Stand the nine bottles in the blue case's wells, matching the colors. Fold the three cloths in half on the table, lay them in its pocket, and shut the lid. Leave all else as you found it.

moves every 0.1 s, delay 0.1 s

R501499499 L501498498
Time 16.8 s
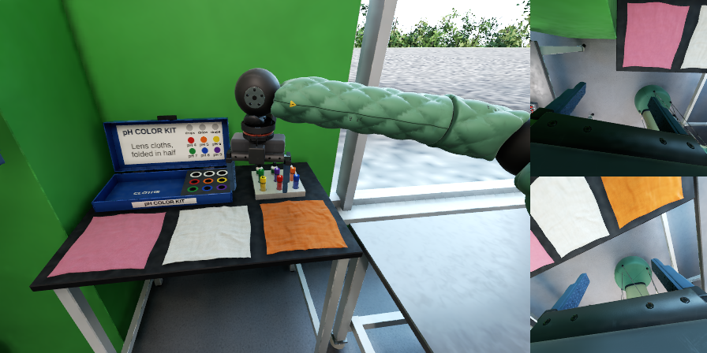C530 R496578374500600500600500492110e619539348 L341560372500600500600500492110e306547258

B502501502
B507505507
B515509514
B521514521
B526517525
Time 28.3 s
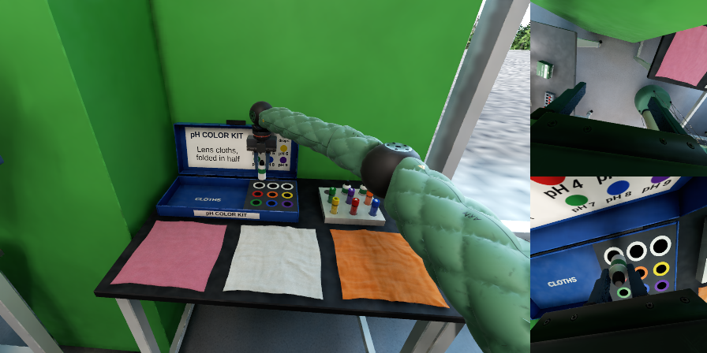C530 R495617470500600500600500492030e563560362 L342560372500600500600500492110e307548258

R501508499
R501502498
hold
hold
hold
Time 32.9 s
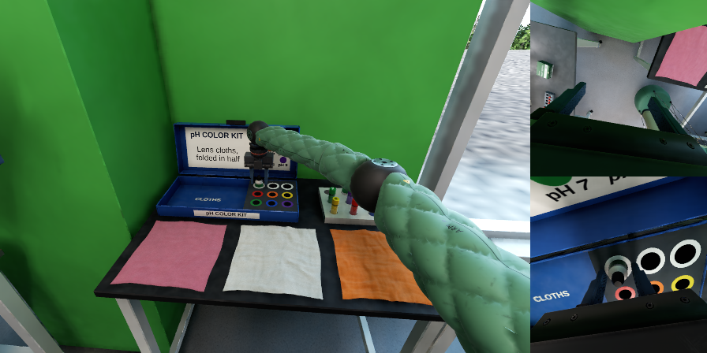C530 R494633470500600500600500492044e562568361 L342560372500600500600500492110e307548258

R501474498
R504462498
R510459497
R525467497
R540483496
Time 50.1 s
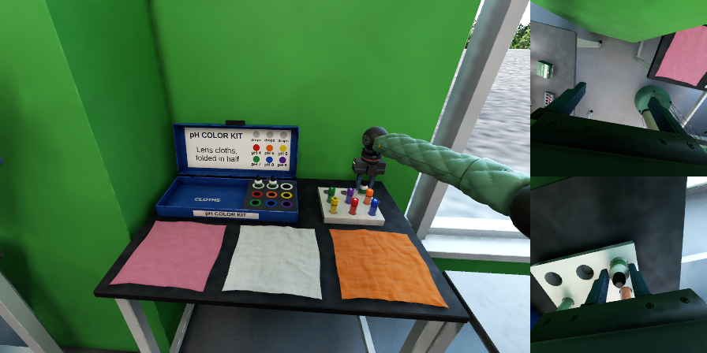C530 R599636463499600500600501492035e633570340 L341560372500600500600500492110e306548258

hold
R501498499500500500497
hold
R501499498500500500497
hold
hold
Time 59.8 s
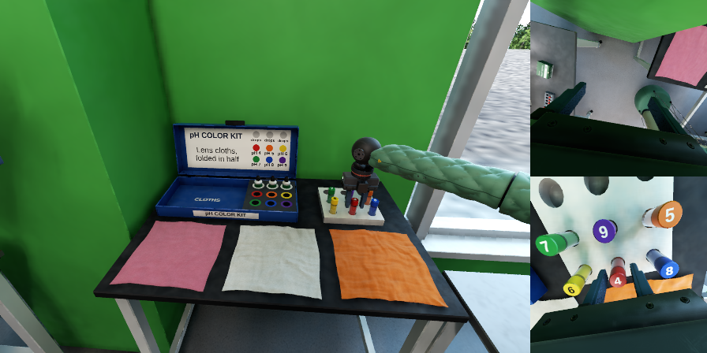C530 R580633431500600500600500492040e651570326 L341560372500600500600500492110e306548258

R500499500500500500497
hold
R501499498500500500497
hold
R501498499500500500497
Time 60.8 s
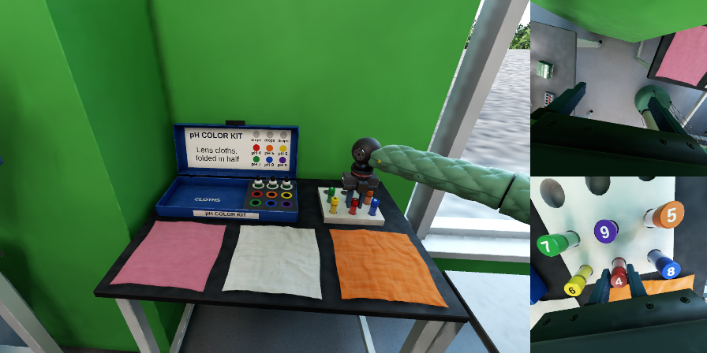C530 R579634431500600501600500492025e651570326 L341560372500600500600500492110e306548258

R501498499500500500497
hold
R501498499500500500497
R501499499500500500497
R501499499500500500497
R501499499500500500497
R500498499500500500497
R500498499500500500497
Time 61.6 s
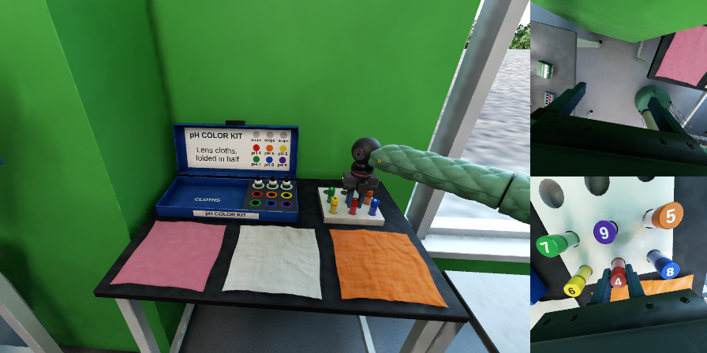C530 R579633431500600500600500492024e651570326 L341560372500600500600500492110e306548258

R501497499500500500497
R501487499500500500497
R501475498501500500497
R501461498501500500497
R500452499500500500497e495479506
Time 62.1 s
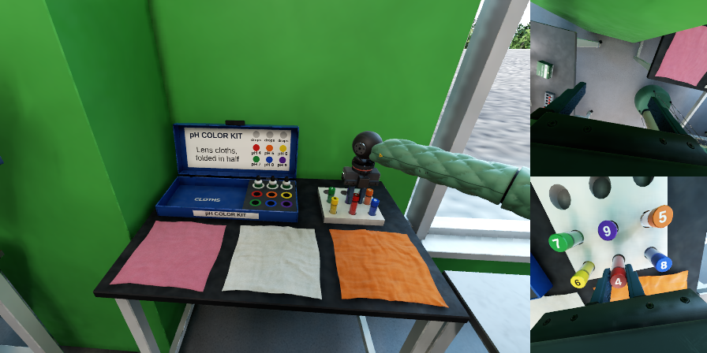C530 R579624431500600501600500492024e652566326 L341560372500600500600500492110e306548258

R495451501500500500497
R487456503500500500497
R472472506500500500497
R459489509499500501497
R454497511500500500497
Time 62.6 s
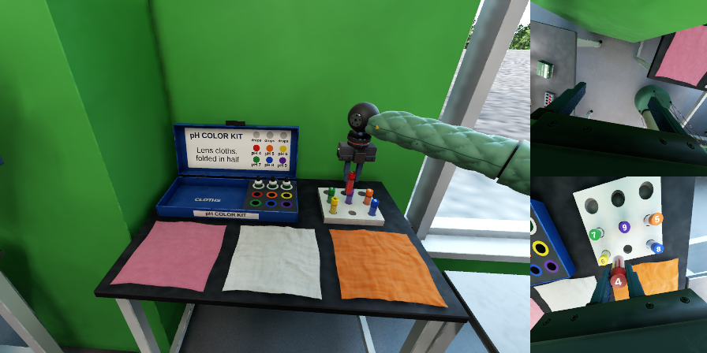C530 R568607434500600500600500492024e644558333 L341561372500600500600500492110e306548258

R452498512500500500497
R453498511500500500497
R453498510501500500497
R453498510501500500497
R454498511500500501497
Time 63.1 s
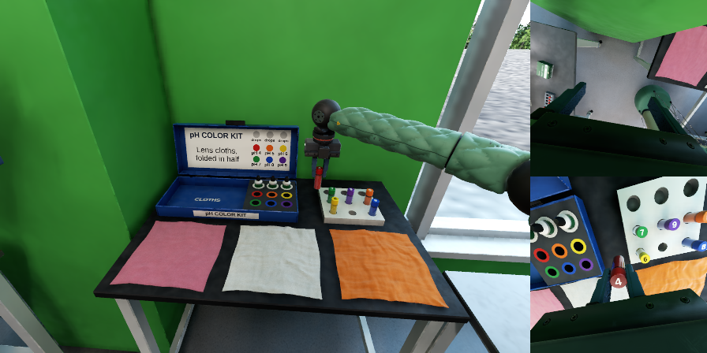C530 R542606441501600500600500492024e626558345 L341561372500600500600500492110e306548258

R452499511500500501497
R453499511501500500497
R453498511501500500497
R453497511
R452498511500500500497
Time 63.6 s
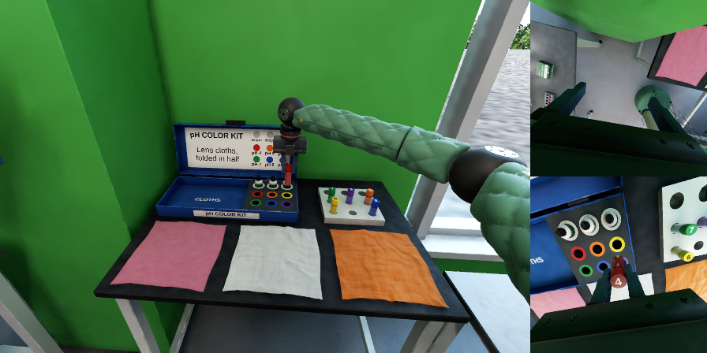C530 R516606448500600500600500492024e603558355 L341561372500600500600500492110e306548258

R452499511500500500497
R454503510501500500497
R459509509501500500497
R474519506501500500497
R490527502501500501497
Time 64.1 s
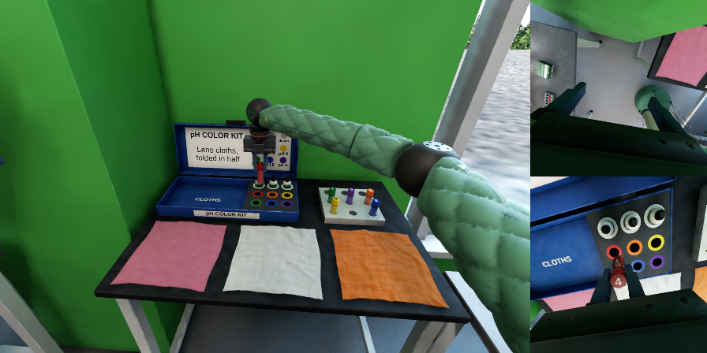C530 R493611454501600500600499492024e581559360 L342561372500600500600500492110e307548258

R501525500500500501497
R502518498500500500497
R500508498501500500497
hold
R501498499
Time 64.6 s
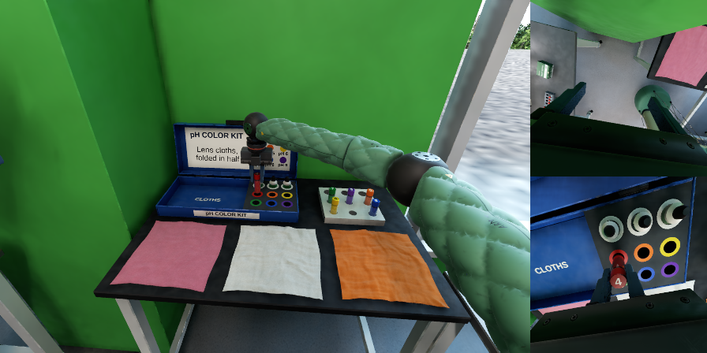C530 R492620454500600501600500492024e580564360 L341560372500600500600500492110e307548258

hold
R502498499500500500497
R501498499500500500497
R501499499500500500497
R501502498500500500497
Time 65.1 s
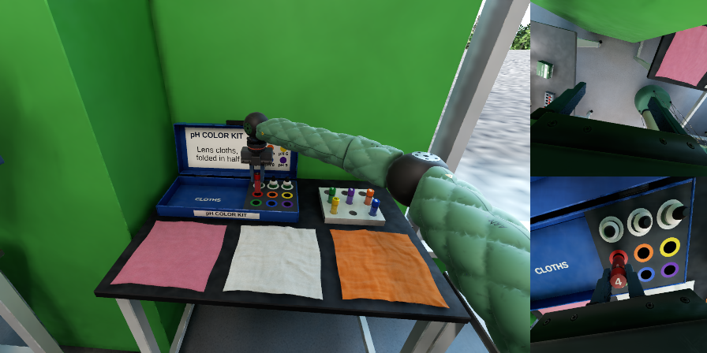C530 R493620454500600501600500492024e580564360 L342560372500600500600500492110e307548258

R501503498500500500497
R501504499500500500497
R501504499500500500497
R500504498500500500497
R500504498500500500497
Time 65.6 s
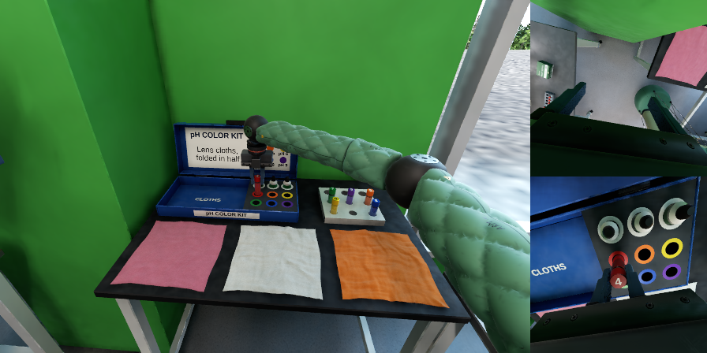C530 R493623454500600500600500492024e580565360 L342560372500600500600500492110e307548258

R501504499500500501497
R501504499500500501497
R501503499500500500497
R501503499500500500497
R501503499
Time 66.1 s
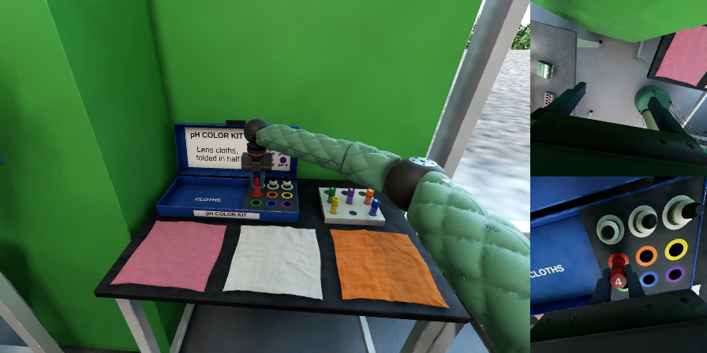C530 R493627454500600500600500492024e580567360 L342560372500600500600500492110e307548258

R501504499501500500497
R501504499501500500497
R501504498500500500497
R501504498500500500497
R501504499500500500497
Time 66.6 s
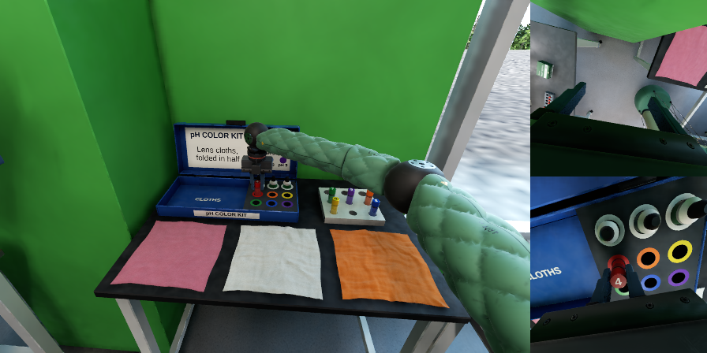C530 R493630454500600501600500492024e580568360 L342560372500600500600500492110e307548258

R501504499500500500497
R501503498500500500497
R501502498500500500497
R501501499500500500497
hold
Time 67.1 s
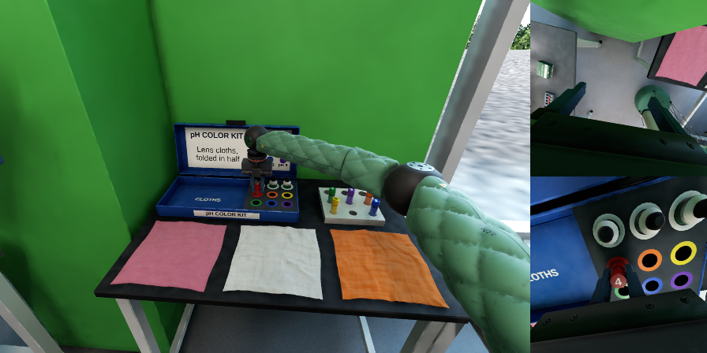C530 R493632454500600500600500492025e579569360 L342560372500600500600500492110e307548258

R501498498
hold
R501498499
hold
hold
hold
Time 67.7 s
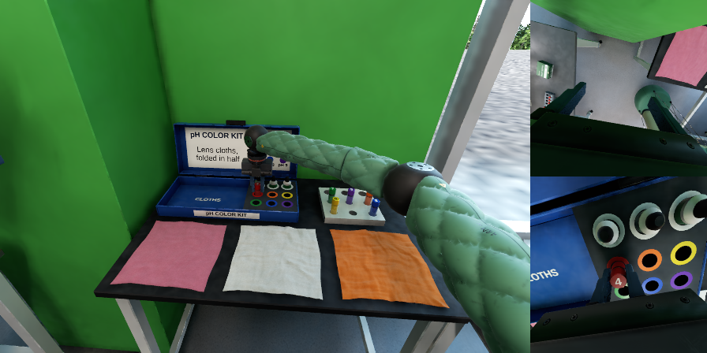C530 R493632454500600500600500492024e579569360 L342560372500600500600500492110e307548258

R501498499500500500516
hold
hold
hold
hold
hold
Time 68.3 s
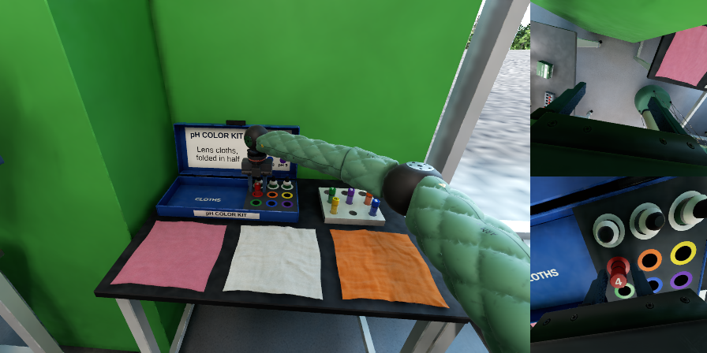C530 R493632454500600500600500492040e579569360 L342560372500600500600500492110e307548258

hold
hold
R501487499
R502474498
R506462498
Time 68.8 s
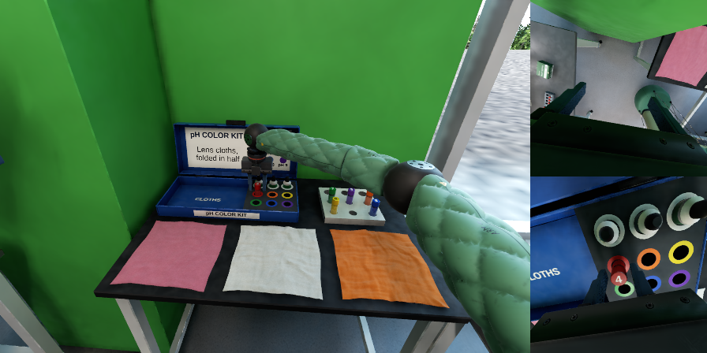C530 R493627454500600500600500492040e580567360 L342561372500600500600500492110e307548257

R514459498
R529470497500500501500
R543486496
R551496496
R550499496
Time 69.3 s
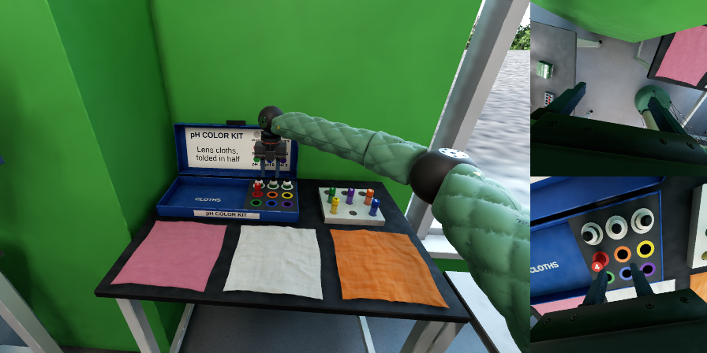C530 R510615453499600500600501492040e595561357 L342560372500600500600500492110e307548258

R551499496
R549499495
R549498495
R550499496
R551499496
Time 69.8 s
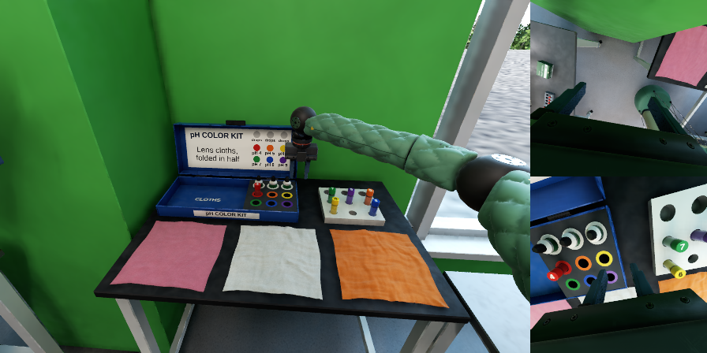C530 R536615451499600500600501492040e615561350 L341560372500600500600500492110e306548258

R551499496
R550498496
R549498496
R550499495
R549499495
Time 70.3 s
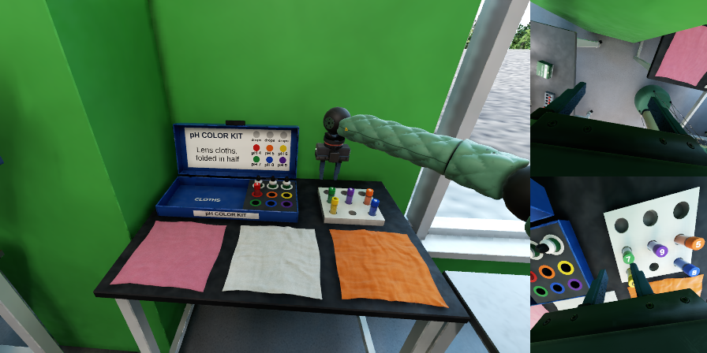C530 R563615449499600500600501492040e632562341 L341560372500600500600500492110e306548258

R550498496
R550498496
R550499496
R548501496
R541513496
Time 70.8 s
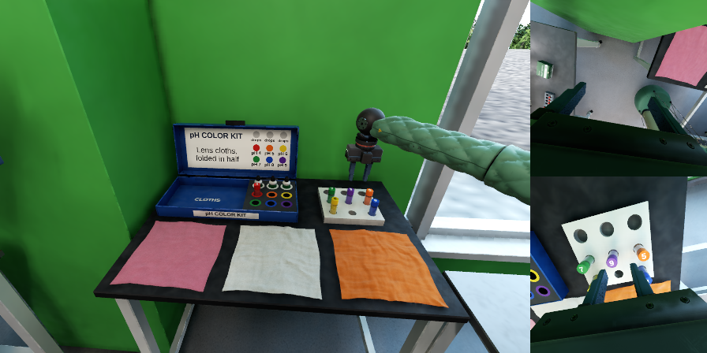C530 R590615447499600500600501492040e645562332 L341560372500600500600500492110e306548258

R530526497
R518533498
R506533499
R500526499
R500518498
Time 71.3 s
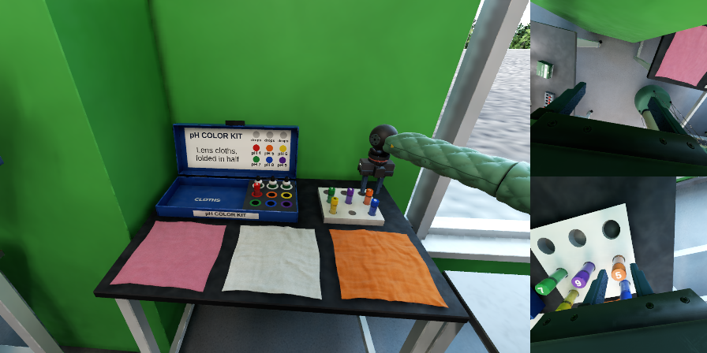C530 R598631447499600500600501492040e647569329 L340561372500600500600500492110e306548258

R501508499
R501502499
hold
hold
R500499499500500500497
R501499499500500500497
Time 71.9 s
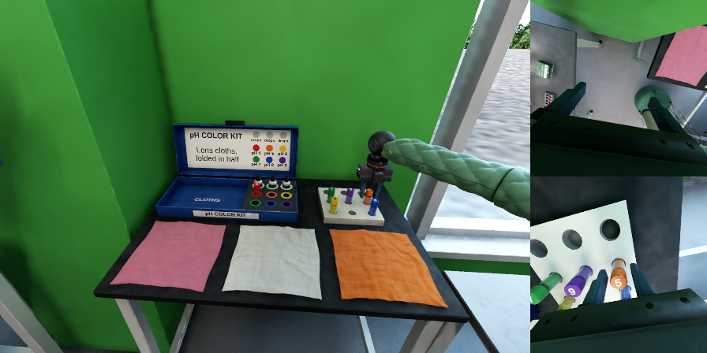C530 R598634447500600500600500492040e647570329 L341560372500600500600500492110e306548258

R501499499500500500497
R501498499500500500497
R500498499500500500497
R501499499500500500497
R501499498500500500497
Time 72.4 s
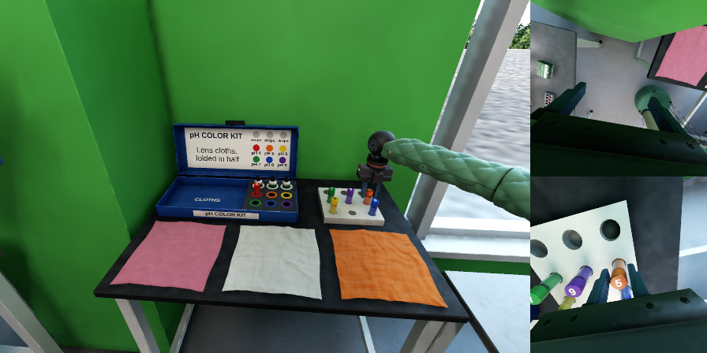C530 R598634447500600500600500492031e647570330 L341560372500600500600500492110e306548258

R501499498500500500497
R501498499500500500497
R500498499500500500497
R500499499501500500497
R501499499501500500497
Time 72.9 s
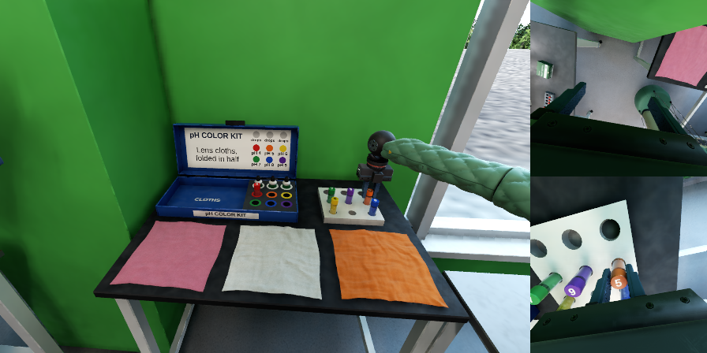C530 R598634447500600500600500492025e647570329 L341560372500600500600500492110e306548258

R501499499500500500497
R501499499500500500497
R501499499500500500497
R501499499500500500497
R501499499500500500497
R501499499500500500497
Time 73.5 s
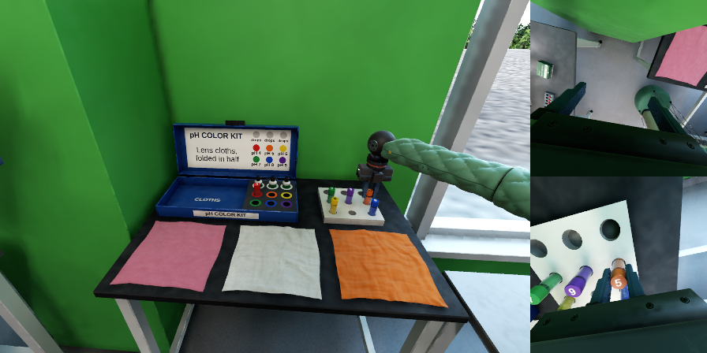C530 R598634447500600500600500492024e647570330 L341561372500600500600500492110e306548258

R501499499500500500497
R500499499500500500497
R500497499500500500497
R501487499501500500497
R501474499501500501497
R501460498500500501497
R500452498500500500497
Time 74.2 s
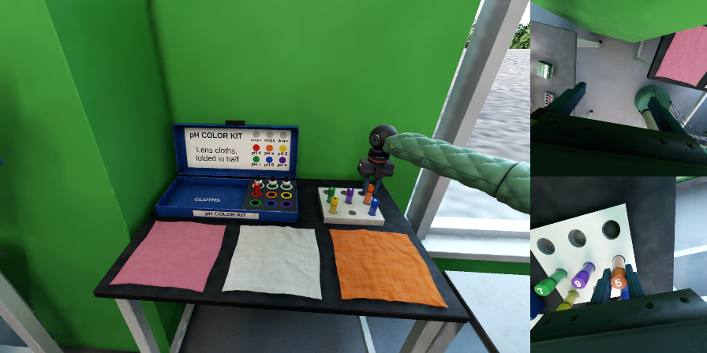C530 R598624447499600500600501492024e648566329 L341560372500600500600500492110e305548258

R494450499500500500497
R485456500500500500497e486480513
R470474501500500500497
R456489502500500500497
R450497503500500500497
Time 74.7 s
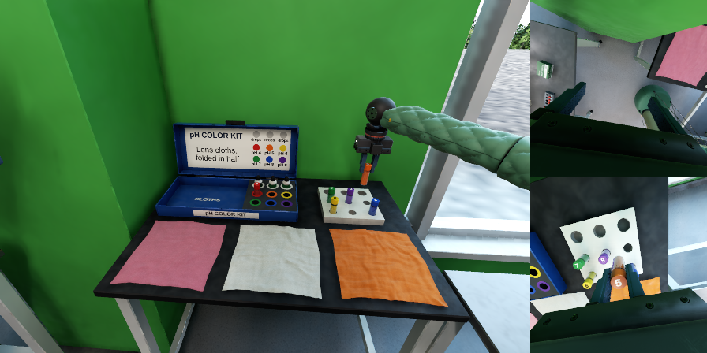C530 R586606448500600500600500492024e643557334 L341560372500600500600500492110e306548258

R450498503500500500497
R452498502500500500497
R451498501500500500497
R450498501500500501497
R451499502500500501497
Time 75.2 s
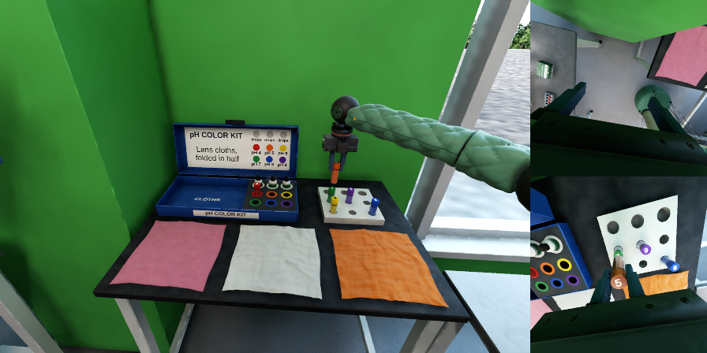C530 R558606450500600500600500492024e629557343 L341560372500600500600500492110e306548258

R450499502500500500497
R451498502500500500497
R450498502
R452498502
R451498502501500500497
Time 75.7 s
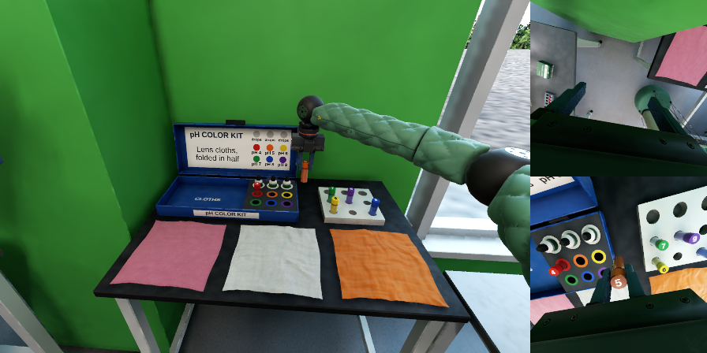C530 R531606451500600500600500492024e611557352 L341560372500600500600500492110e306548258

R451498502501500500497
R453503501
R457509501500500501497
R472519501500500501497
R489527500501500500497
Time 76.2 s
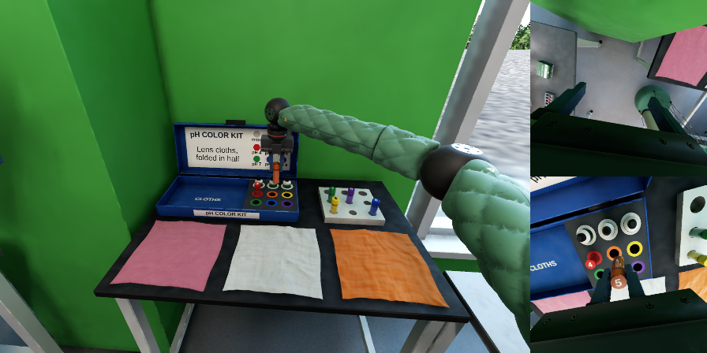C530 R508611453500600500600500492024e593559358 L341560372500600500600500492110e307548258

R500525499501500500497
R501518498500500500497
R501508499500500500497
hold
hold
